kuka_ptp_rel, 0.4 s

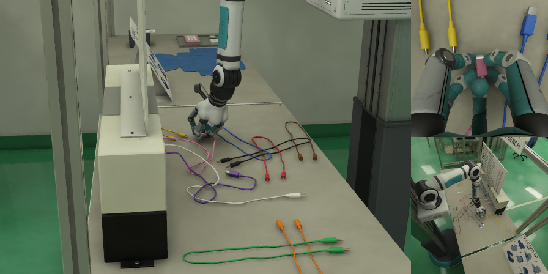R joints -17 77 100 -97 28 -43, 519 18 16, 24 -41 -88, -87 32 -38, 26, tips 0 -25 147, 23 -8 147, 12 12 147, 13 -17 93, -9 -4 142. Torso joints 970. Base. Camera 747 1906 716, -12 -93 -35, -99 12 0

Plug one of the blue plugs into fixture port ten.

GRIP(31.4)
SET_middle({middle_x 8.5, middle_y 9.1, middle_z 3.3})
SET_little({little_x -13.8, little_y -5.7, little_z 2.9})
